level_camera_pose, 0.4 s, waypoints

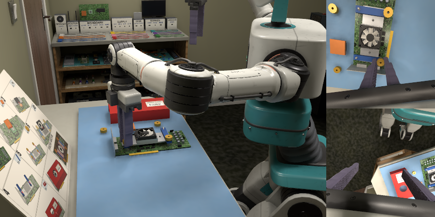R 124 267 1227, 0 100 0, -26 0 -97, 128. L -107 486 849, 0 100 0, 49 0 -87, 20. Base. Camera 1393, 0 41 91, 100 0 0
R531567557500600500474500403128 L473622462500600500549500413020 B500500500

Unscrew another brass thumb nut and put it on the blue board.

L473622462500600500599500483012
